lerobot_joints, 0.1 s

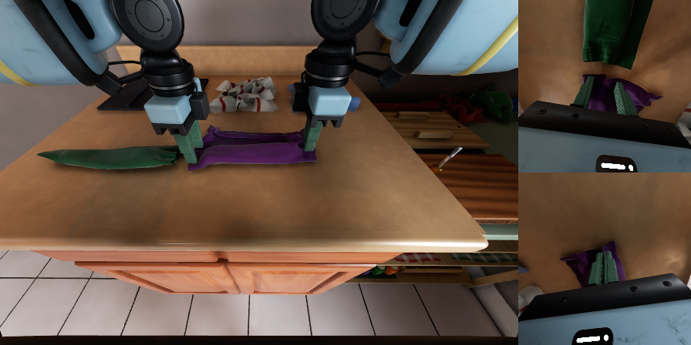R joints 150 26 -97 95 112 -92 -21, 514 -101 933, -1 0 -100, -100 2 1, 2. L joints 150 31 -98 99 111 -93 -25, 507 134 923, -2 3 -100, 100 -4 -2, 38. Torso joints 261. Base. Head 0 49. Camera 236 0 1159, 66 0 -75, 0 -100 0
{"right_j1.pos": 149.8, "right_j2.pos": 26.4, "right_j3.pos": -97.1, "right_j4.pos": 95.1, "right_j5.pos": 112.3, "right_j6.pos": -92.4, "right_j7.pos": -21.4, "right_grip.pos": 2, "left_j1.pos": 149.9, "left_j2.pos": 31.3, "left_j3.pos": -98.5, "left_j4.pos": 99.3, "left_j5.pos": 111.4, "left_j6.pos": -92.8, "left_j7.pos": -25.4, "left_grip.pos": 35, "t1.pos": 261.1, "forward.pos": 0.0, "left.pos": 0.0, "turn_left.pos": 0.0, "pan.pos": 0.0, "tilt.pos": 48.6}

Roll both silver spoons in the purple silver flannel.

{"right_j1.pos": 149.8, "right_j2.pos": 26.4, "right_j3.pos": -97.1, "right_j4.pos": 95.1, "right_j5.pos": 112.3, "right_j6.pos": -92.4, "right_j7.pos": -21.4, "right_grip.pos": 0, "left_j1.pos": 149.5, "left_j2.pos": 31.6, "left_j3.pos": -98.6, "left_j4.pos": 100.3, "left_j5.pos": 111.1, "left_j6.pos": -92.4, "left_j7.pos": -24.7, "left_grip.pos": 35, "t1.pos": 261.0, "forward.pos": 0.0, "left.pos": -0.1, "turn_left.pos": 0.0, "pan.pos": 0.2, "tilt.pos": 48.6}
